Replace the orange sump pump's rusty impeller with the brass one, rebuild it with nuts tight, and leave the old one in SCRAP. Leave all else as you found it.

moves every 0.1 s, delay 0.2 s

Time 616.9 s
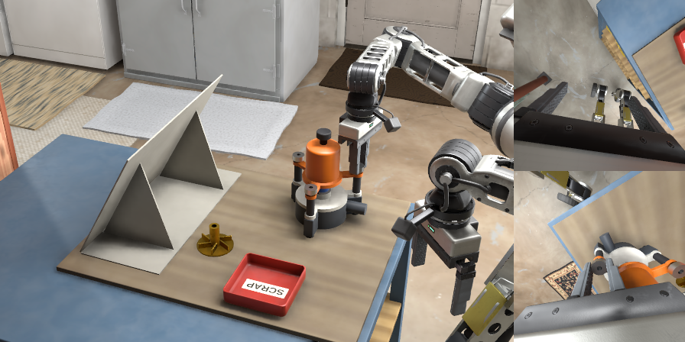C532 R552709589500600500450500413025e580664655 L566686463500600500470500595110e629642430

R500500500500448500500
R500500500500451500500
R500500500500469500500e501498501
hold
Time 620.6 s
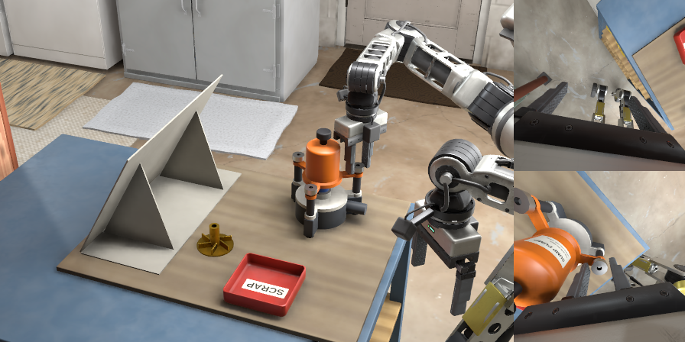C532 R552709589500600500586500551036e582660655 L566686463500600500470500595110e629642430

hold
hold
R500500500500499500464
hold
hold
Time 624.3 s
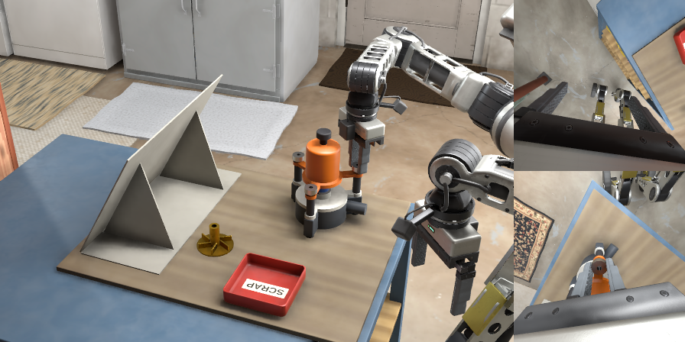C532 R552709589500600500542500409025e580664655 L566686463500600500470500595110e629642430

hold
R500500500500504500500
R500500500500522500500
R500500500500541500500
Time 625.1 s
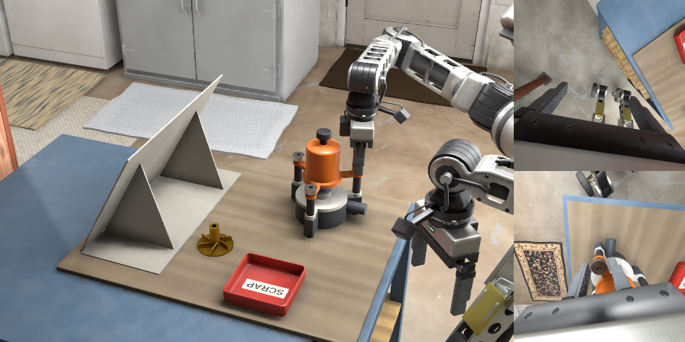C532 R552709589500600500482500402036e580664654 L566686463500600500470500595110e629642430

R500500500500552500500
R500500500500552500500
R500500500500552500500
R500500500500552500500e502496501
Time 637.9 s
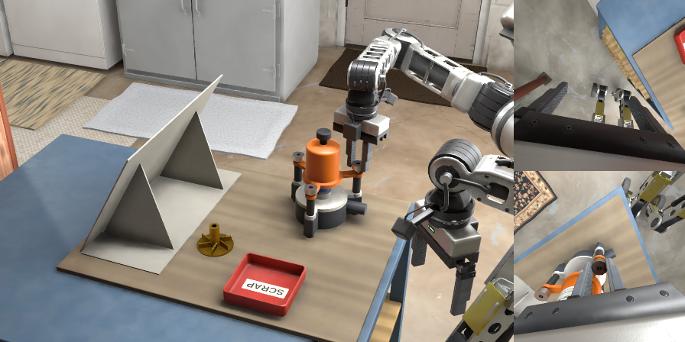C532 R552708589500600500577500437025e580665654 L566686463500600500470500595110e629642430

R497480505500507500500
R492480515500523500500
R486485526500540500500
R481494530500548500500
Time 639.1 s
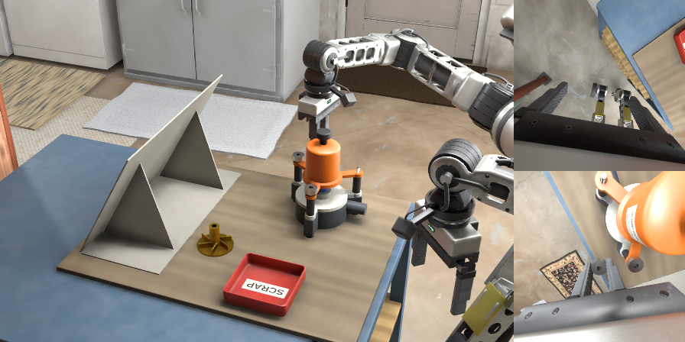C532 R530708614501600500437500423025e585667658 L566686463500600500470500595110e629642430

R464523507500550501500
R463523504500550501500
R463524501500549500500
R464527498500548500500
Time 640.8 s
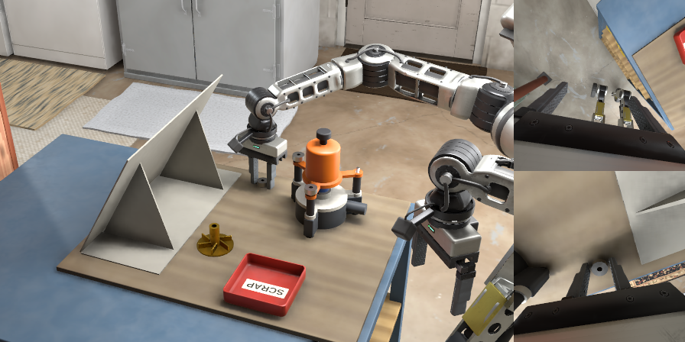C532 R499737618500600500417500556036e567671642 L566686463500600500470500595110e629642430

R501484500500501500500
R503474498500510500500
R507467494500525500500
R510463492500537500500
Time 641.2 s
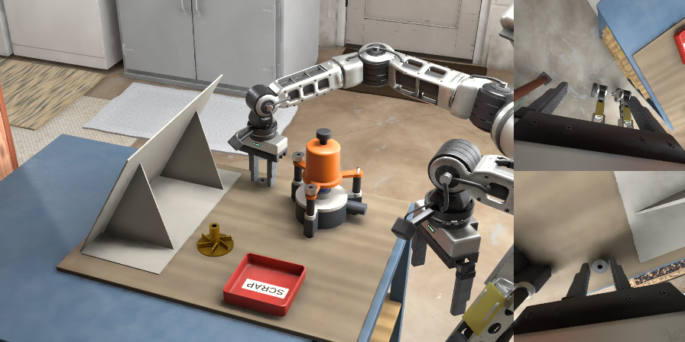C532 R500734618500600500417500556036e567670643 L566686463500600500470500595110e629642430

R512463490500543500500
R513465489500547500500e506485503
R513466490500548499500e506485502
R514465490500548499500e504487501
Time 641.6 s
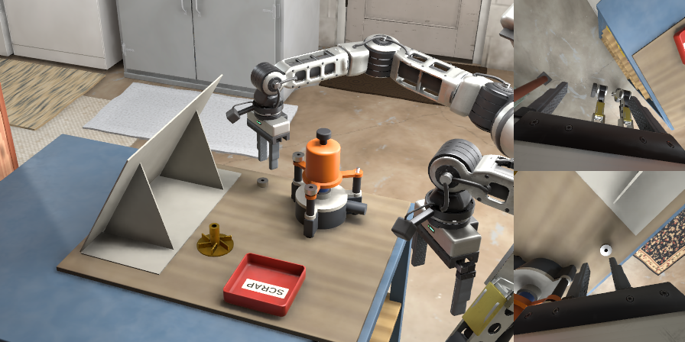C532 R504719615499600500454500589036e569665645 L566686463500600500470500595110e629642430

R513465489500548500500e505488501
R513470490500548500500e504489500
R514479490500548500500e504491501
R513488490500548500500
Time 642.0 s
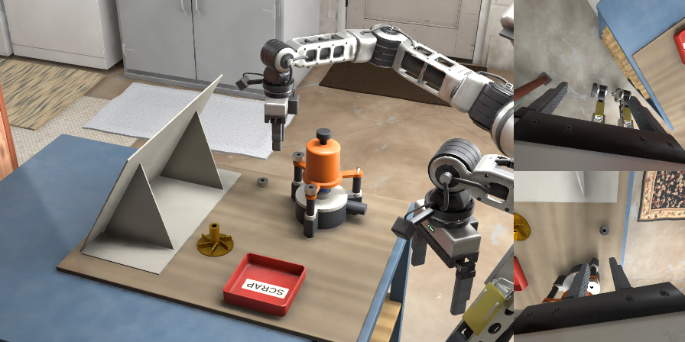C532 R509703610500600500525500597036e572659645 L566686463500600500470500595110e629642430

R513495490499548499500
R513502490499547499500
R513508490500547500500
R511512491500539500500
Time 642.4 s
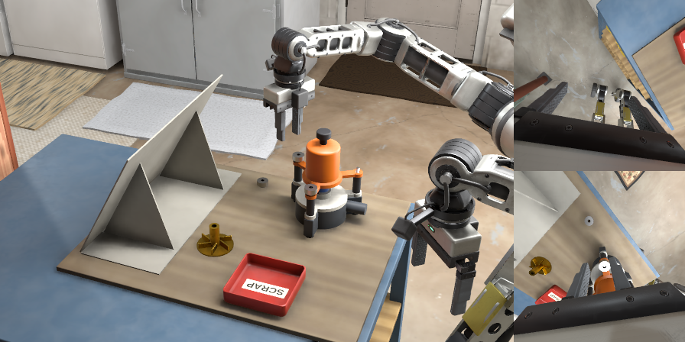C532 R515697606500600500583500556036e573656646 L566686463500600500470500595110e629642430

R507515494500524500500
R503513498500512499500
R501507500
R500503500
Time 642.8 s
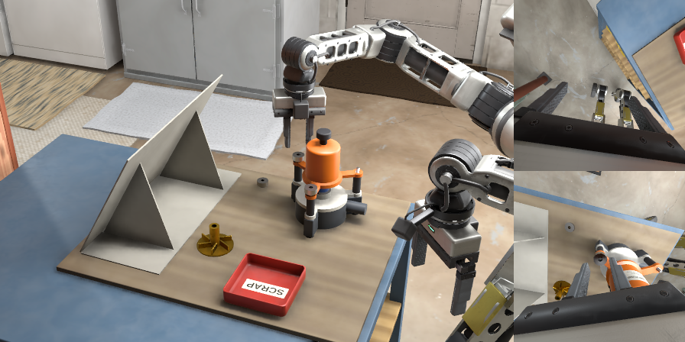C532 R520702602500600500600500505036e575658648 L566686463500600500470500595110e629642430

hold
hold
hold
R500507500
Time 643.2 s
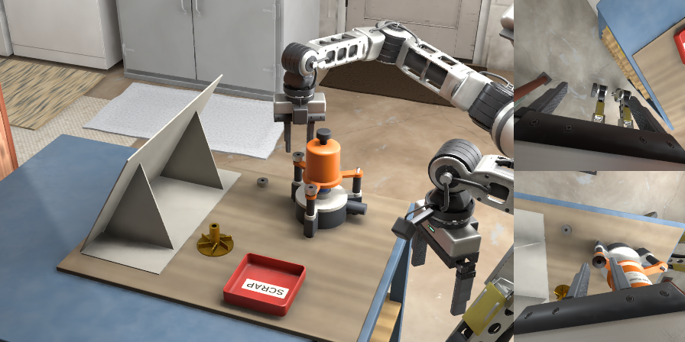C532 R520704602500600500600500501036e574658648 L566686463500600500470500595110e629642430

R500514500e501500501
R500514500
R500508500
R500504500
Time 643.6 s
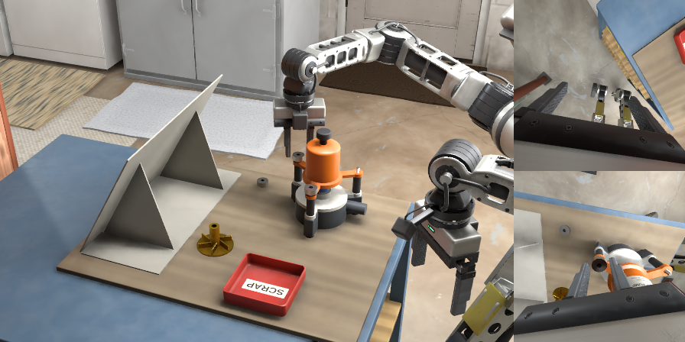C532 R520708602501600500600499501036e575659648 L566686463500600500470500595110e629642430

hold
hold
hold
R500500500500500500464
hold
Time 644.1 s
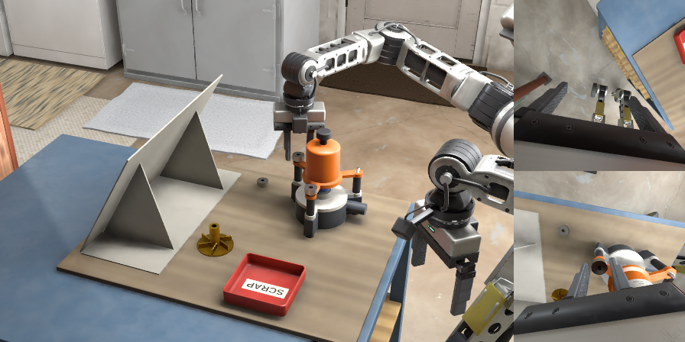C532 R520709602500600500600500501036e575659648 L566686463500600500470500595110e629642430

hold
hold
R500500500500488501500
R500500500500468501500
R500500500500453500500
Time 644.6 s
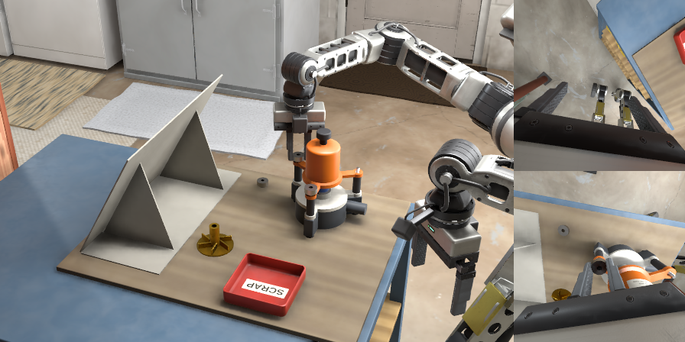C532 R520709602500600500600500501025e575659648 L566686463500600500470500595110e629642430

R500500500500449500500
R500500500500449500500
R500500500500448500500e500500500
R500500500500448500500
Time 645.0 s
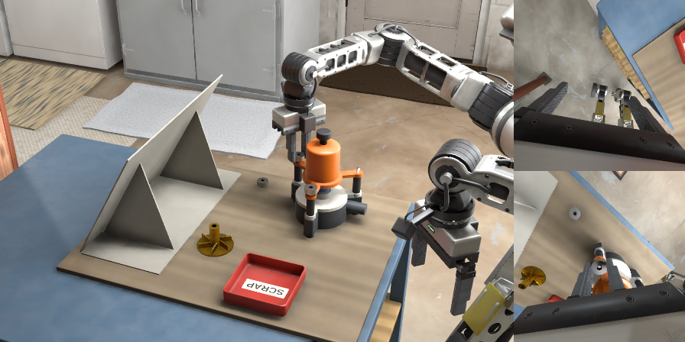C532 R520709602500600500581500558025e574660649 L566686463500600500470500595110e629642430

R500500500500448500500
R500500500500448500500
R500500500500448500500e500500500
R500500500500449500500
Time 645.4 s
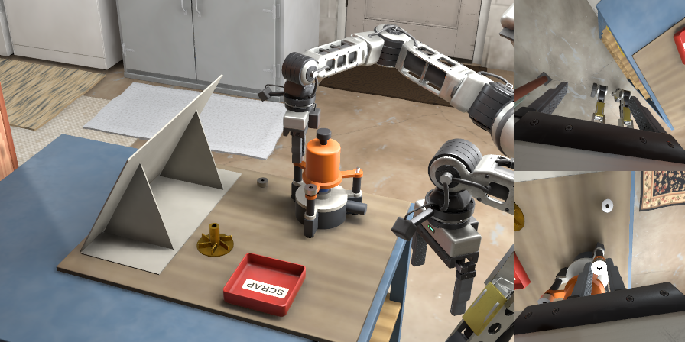C532 R520709602500600500517500599025e574661649 L566686463500600500470500595110e629642430

R500500500500449500500
R500500500500448500500
R500500500500448500500
R500500500500448499500e500500500
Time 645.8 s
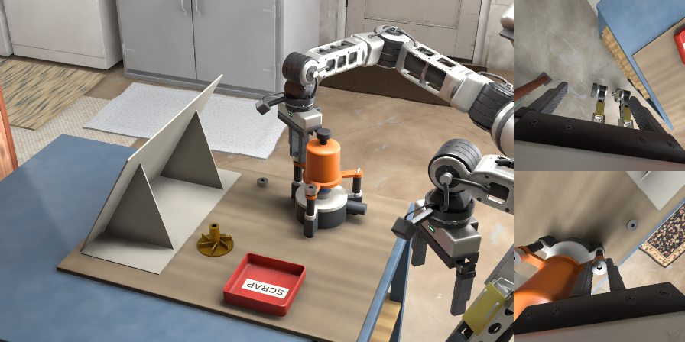C532 R520709602500600500443500582025e574662649 L566686463500600500470500595110e629642430

R500500500500448499500
R500500500500448500500
R500500500500448499500e499500499
R500500500500449499500
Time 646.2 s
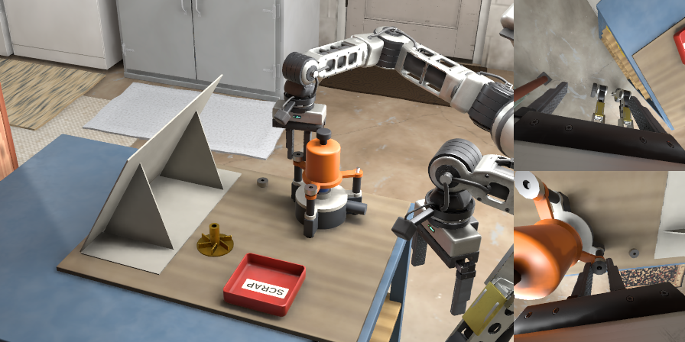C532 R520709602500600500402500517025e574662649 L566686463500600500470500595110e629642430

R500500500500449500500
R500500500500448500500
R500500500500448500500e499500499
R500500500500448500500
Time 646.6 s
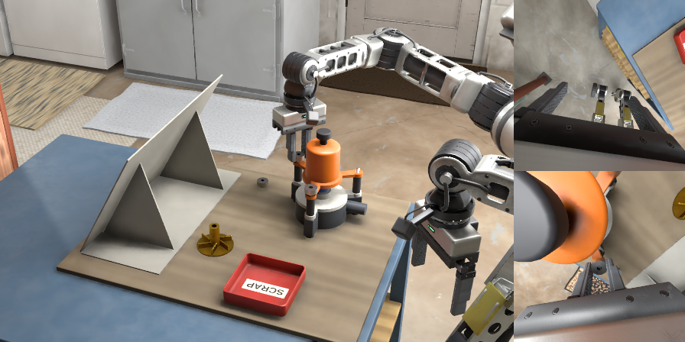C532 R520709602500600500417500443025e574663649 L566686463500600500470500595110e629642430

R500500500500448500500
R500500500500460500500
R500500500500481500500
hold
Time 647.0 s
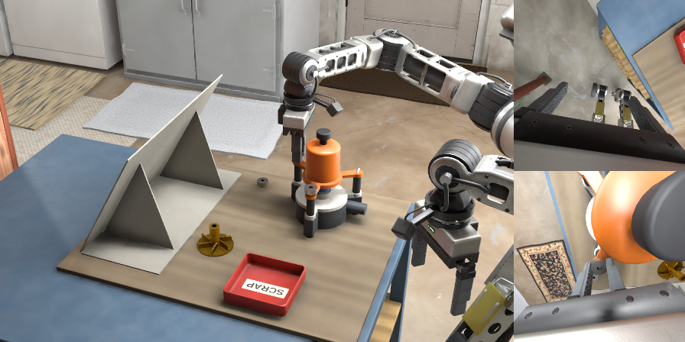C532 R520709602500600500482500402025e574664649 L566686463500600500470500595110e629642430

hold
R500500500500500500511
hold
hold
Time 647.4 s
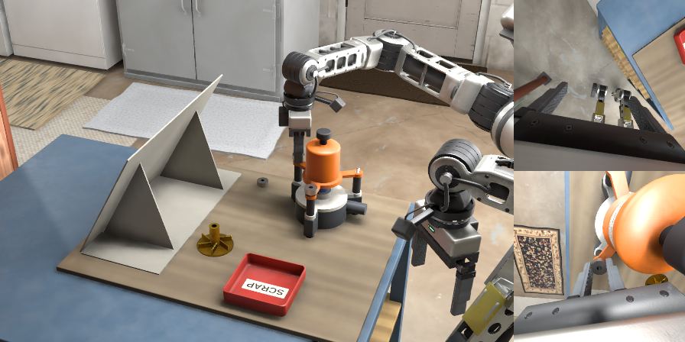C532 R520709602500600500498500400025e574664649 L566686463500600500470500595110e629642430

hold
R500500500500504500500
R500500500500522500500e500496499
R500500500500541500500
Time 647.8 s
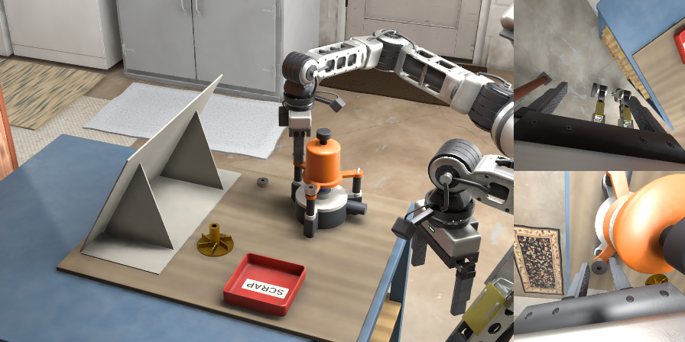C532 R520709602500600500499500400036e574664649 L566686463500600500470500595110e629642430

R500499500500550500500
R500500500500551500500
R500500500500552500500
R500500500500552500500e501496500
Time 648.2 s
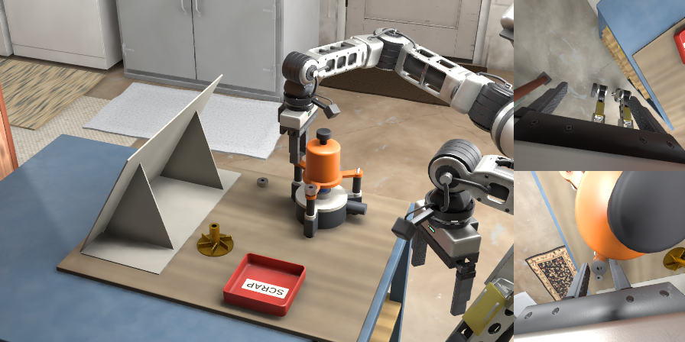C532 R520709602500600500449500414036e574663649 L566686463500600500470500595110e629642430

R500500500500552500500
R500500500500552500500
R500500500500552500500
R500500500500552500500
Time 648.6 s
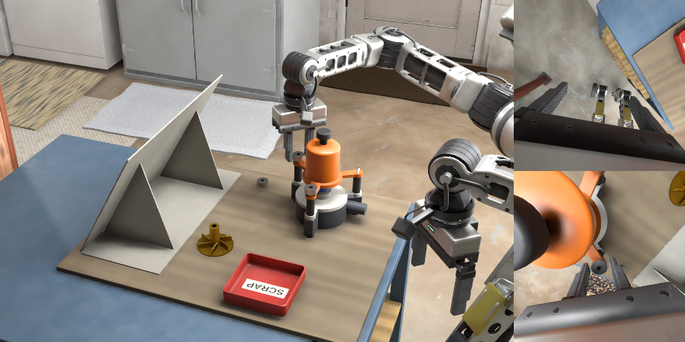C532 R520709602500600500403500475036e574662649 L566686463500600500470500595110e629642430

R500500500500552500500e501496500
R500500500500552500500
R500500500500552500500
R500500500500552500500
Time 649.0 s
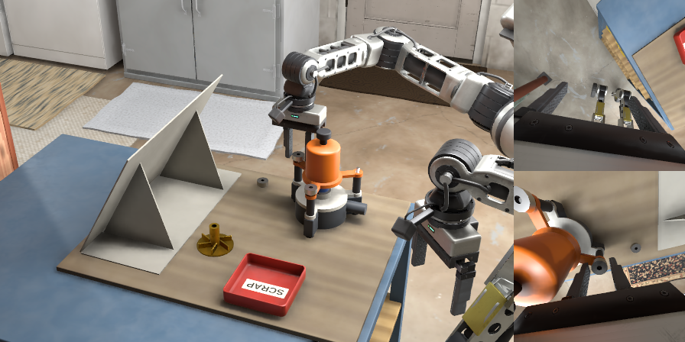C532 R520709602500600500414500551036e574662649 L566686463500600500470500595110e629642430

R500500500500552500500
R500500500500552500500e501496500
R500500500500552500500
R500500500500552500500
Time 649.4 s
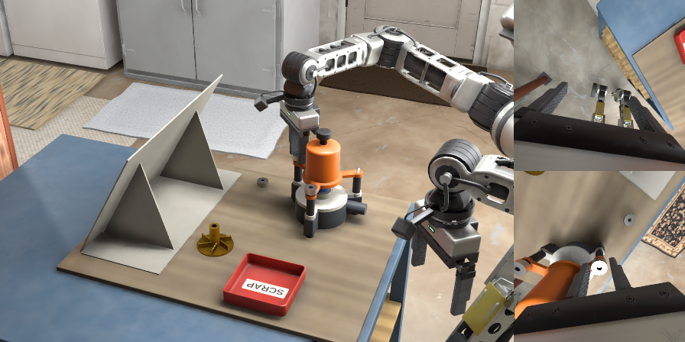C532 R520709602500600500475500597036e574661649 L566686463500600500470500595110e629642430

R500500500500552500500
R500500500500552500500
R500500500500552500500e500497499
R500500500500552500500
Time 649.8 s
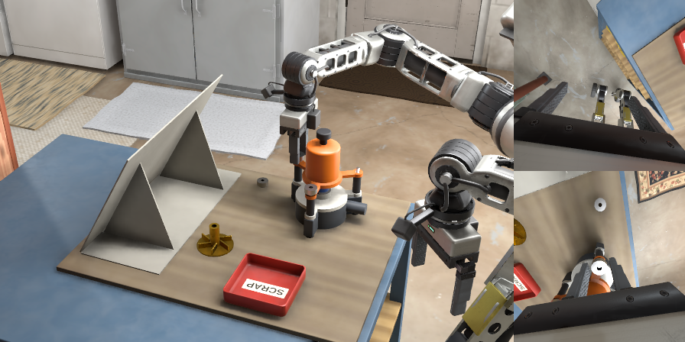C532 R520709602500600500551500586036e574661649 L566686463500600500470500595110e629642430

R500499500500552500500
R500500500500548500500
R500500500500530500500
hold
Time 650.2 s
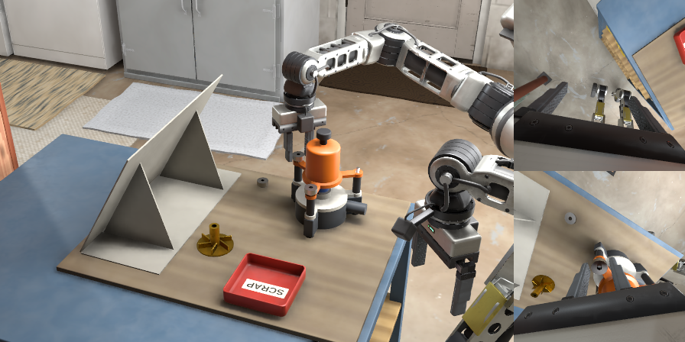C532 R520709602500600500597500525036e575660649 L566686463500600500470500595110e629642430

R500500500
R500500500500500500500
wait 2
R500500500500500500464
hold
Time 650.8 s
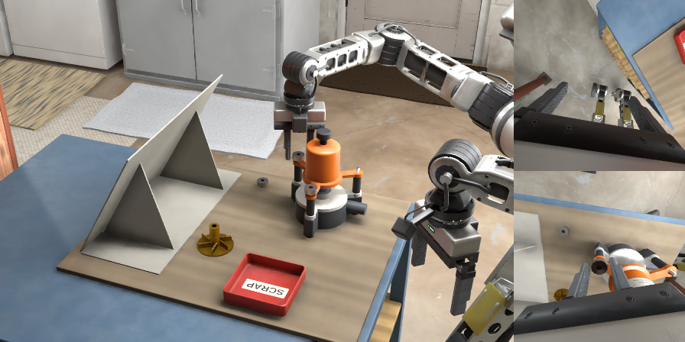C532 R520709602500600500600500498036e575660649 L566686463500600500470500595110e629642430

hold
hold
R500500500500496500500
R500500500500478500500e500497499
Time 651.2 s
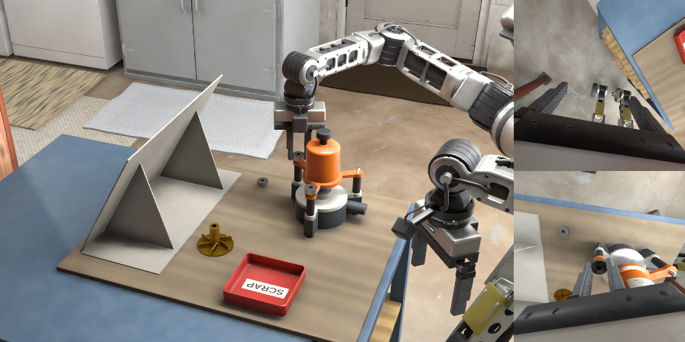C532 R520709602500600500600500498025e575660649 L566686463500600500470500595110e629642430

R500500500500459500500
R500500500500450500500
R500500500500448500500
R500500500500448500500
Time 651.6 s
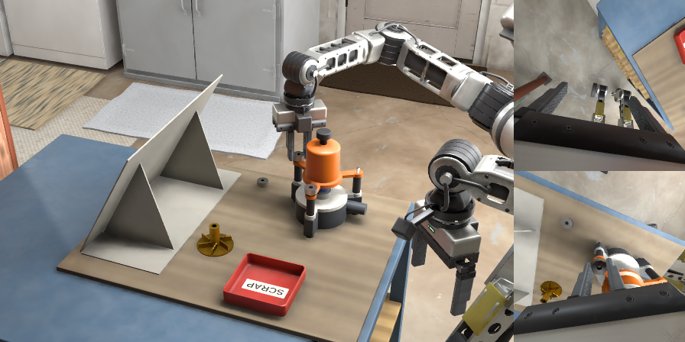C532 R520709602500600500595500530025e575660649 L566686463500600500470500595110e629642430

R500500500500448500500e499499499
R500500500500448500500
R500500500500448500500
R500500500500448500500
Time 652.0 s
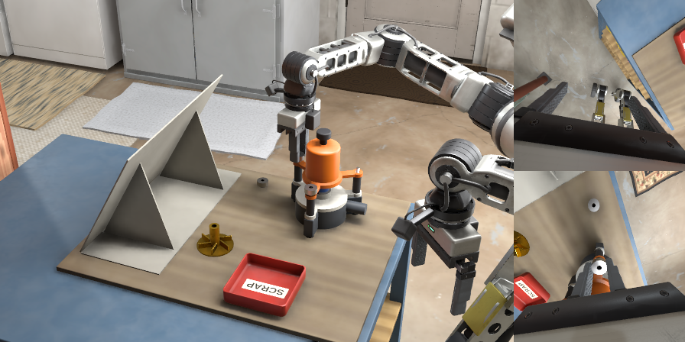C532 R520709602500600500546500589025e575660649 L566686463500600500470500595110e629642430

R500500500500448500500
R500500500500448500500e500500500
R500500500500448500500
R500500500500448500500
